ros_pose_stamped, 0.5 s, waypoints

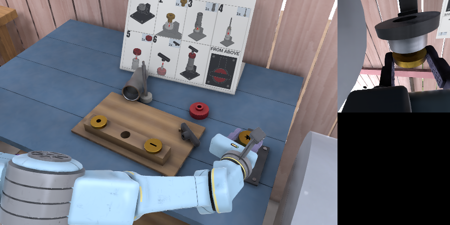R 801 -247 908, 91 37 -16, -38 93 0, 46. Camera 385 -581 1483, 34 63 -69, 87 -48 -1
pose: {position: {x: 0.8009, y: -0.2469, z: 0.9075}, orientation: {x: -0.148, y: 0.746, z: 0.124, w: 0.638}}
gripper: {position: 0.0459}

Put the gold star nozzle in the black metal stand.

pose: {position: {x: 0.8004, y: -0.2469, z: 0.8929}, orientation: {x: -0.147, y: 0.746, z: 0.124, w: 0.638}}
gripper: {position: 0.0365}
